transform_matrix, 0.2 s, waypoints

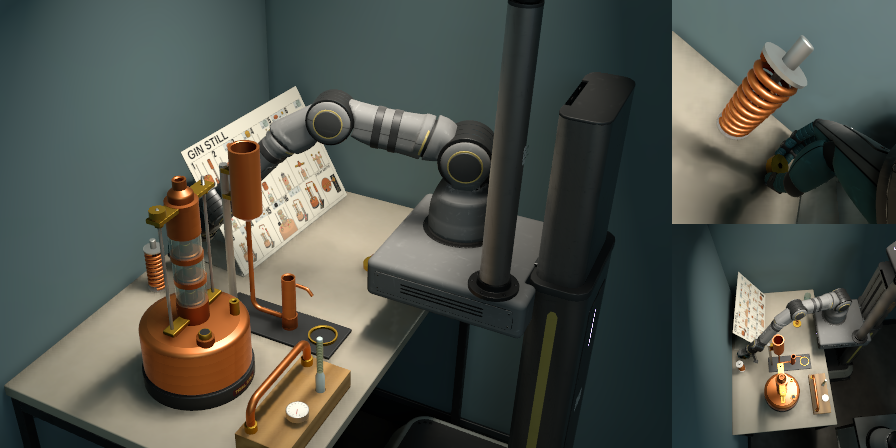R 631 156 754, -1 1 -100, 98 -17 -1, 21, tips 13 21 104, 17 55 105, 3 55 105. Base. Camera -402 1390 1841, 40 -75 -53, -88 -47 0
matrix: 0.174 0.985 -0.005 0.631 0.985 -0.174 0.007 0.156 0.006 -0.006 -1.000 0.754; gripper: 0.021; thumb: 0.013 0.021 0.104; index: 0.017 0.055 0.105; middle: 0.003 0.055 0.105
base: 0.000 0.000 0.000

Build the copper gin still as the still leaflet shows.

matrix: 0.148 0.989 0.002 0.631 0.989 -0.148 0.010 0.155 0.010 0.001 -1.000 0.775; gripper: 0.007; thumb: 0.014 0.033 0.102; index: 0.017 0.048 0.103; middle: 0.003 0.051 0.104
